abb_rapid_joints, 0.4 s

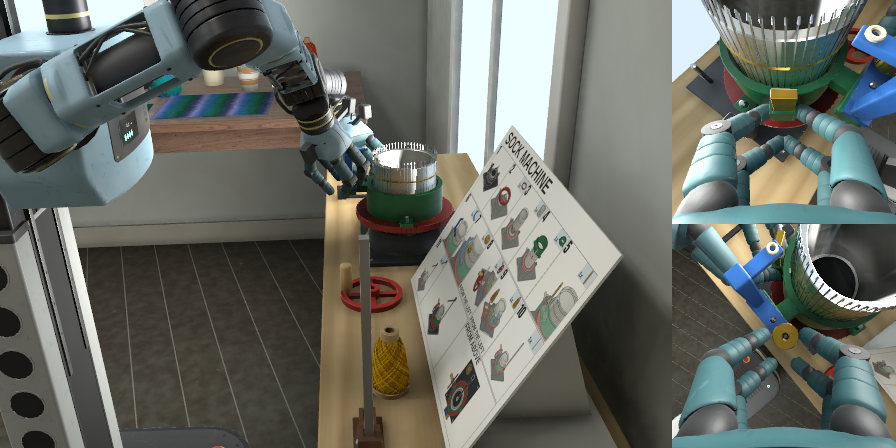R joints 118 10 -119 105 -85 42 -48, 442 80 896, 26 32 -91, 78 -62 0, 29, tips 19 -22 131, 19 23 131, -19 15 130, -19 -15 130. L joints 77 73 -93 115 -87 37 -110, 499 189 854, 39 -55 -74, -82 -57 0, 19, tips 19 17 130, 19 -19 130, -19 -4 125, -19 4 125. Torso joints 623. Base. Camera 446 -1002 1321, -2 91 -42, 100 0 -4
T_ROB_R: MoveAbsJ [118.1,10.4,-119.0,105.3,-84.6,42.3,-48.4], vmax, fine, tool0;
T_ROB_R: g_MoveTo 29.1;
T_ROB_R: Set_thumb [18.7,-22.1,130.9];
T_ROB_R: Set_index [18.6,23.2,131.3];
T_ROB_R: Set_middle [-18.6,15.2,129.6];
T_ROB_R: Set_ring [-18.6,-15.4,129.5];
T_ROB_L: MoveAbsJ [77.2,72.8,-92.7,114.6,-86.6,37.2,-109.7], vmax, fine, tool0;
T_ROB_L: g_MoveTo 19.2;
T_ROB_L: Set_thumb [18.9,16.9,129.8];
T_ROB_L: Set_index [18.6,-18.5,130.4];
T_ROB_L: Set_middle [-18.6,-4.4,125.1];
T_ROB_L: Set_ring [-18.6,4.4,125.3];
Set_torso [623.3];
Set_base [0.0,0.0,0.0];

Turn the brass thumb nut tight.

T_ROB_R: MoveAbsJ [109.1,16.6,-112.9,99.2,-74.1,45.9,-90.1], vmax, fine, tool0;
T_ROB_R: g_MoveTo 6.2;
T_ROB_R: Set_thumb [18.7,-6.5,125.6];
T_ROB_R: Set_index [18.6,-0.9,121.9];
T_ROB_R: Set_middle [-18.6,-2.7,121.7];
T_ROB_R: Set_ring [-18.6,2.5,121.7];
T_ROB_L: MoveAbsJ [77.2,73.1,-92.6,114.9,-86.6,37.1,-109.7], vmax, fine, tool0;
T_ROB_L: g_MoveTo 4.3;
T_ROB_L: Set_thumb [19.0,-19.6,107.4];
T_ROB_L: Set_index [18.6,33.3,75.5];
T_ROB_L: Set_middle [-18.6,32.5,88.8];
T_ROB_L: Set_ring [-18.6,-32.7,89.2];
Set_base [0.0,0.2,0.0];
